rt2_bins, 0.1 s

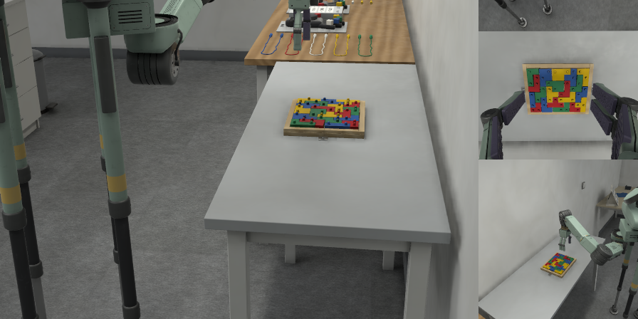R 617 50 217, 0 0 -100, 40 92 0, 100. Base. Camera 44 -1704 662, 21 90 -39, 97 -23 -2

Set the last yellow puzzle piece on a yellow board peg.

1 128 128 128 128 128 128 42 128 128 128
